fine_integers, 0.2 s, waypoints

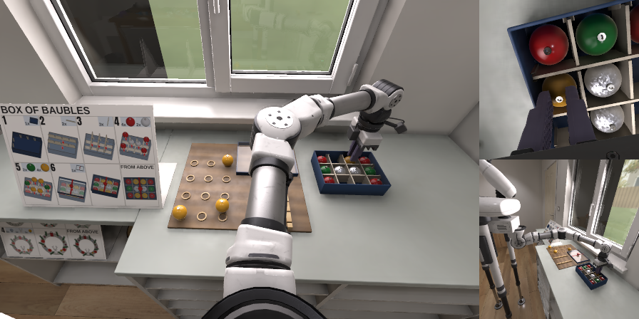R 855 -204 56, 0 0 -100, -97 -24 0, 15. Base. Head 16 45. Camera 248 22 559, 68 19 -71, 28 -96 0
85494,-20405,5641,24756,-19324,29,1521,0,0,0,2790,7871

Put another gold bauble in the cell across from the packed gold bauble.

85494,-20406,6391,24761,-19317,19,1521,-5,23,1,2795,7870
